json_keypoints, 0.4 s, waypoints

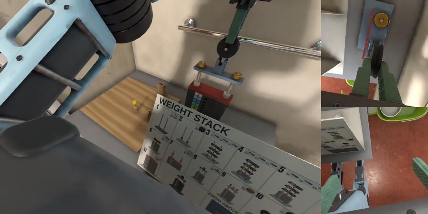R 280 -292 368, -1 0 -100, 0 -100 0, 110. L 580 27 397, 1 1 -100, 98 -18 0, 13. Base. Head 27 48. Camera 173 35 515, 60 30 -74, 45 -89 0
{"right": {"points": [280.3, -292.9, 487.7, 279.7, -227.4, 367.9, 279.7, -357.4, 367.4]}, "left": {"points": [579.2, 25.1, 517.3, 596.1, 23.8, 397.4, 563.8, 29.5, 397.3]}, "base": [0.0, 0.0, 0.000], "head": [0.471, 0.838]}

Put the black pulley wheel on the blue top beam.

{"right": {"points": [280.3, -292.5, 487.8, 279.8, -227.0, 368.1, 279.8, -357.0, 367.5]}, "left": {"points": [578.8, 26.2, 508.2, 589.4, 25.9, 388.2, 569.6, 29.4, 388.1]}, "base": [0.0, 0.1, -0.001]}
